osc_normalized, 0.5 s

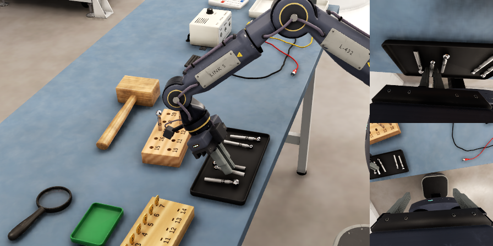R 376 38 290, 0 0 -100, 0 -100 0, 110. L 452 376 32, -55 -2 -84, 4 -100 0, 9. Camera 60 1336 872, 38 -73 -56, -90 -44 -5

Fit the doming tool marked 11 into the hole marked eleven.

[0.000, 0.000, 0.000, 0.000, 0.000, 0.000, -1.00, 0.177, -0.053, 0.221, 0.117, -0.552, 0.090, 1.00]
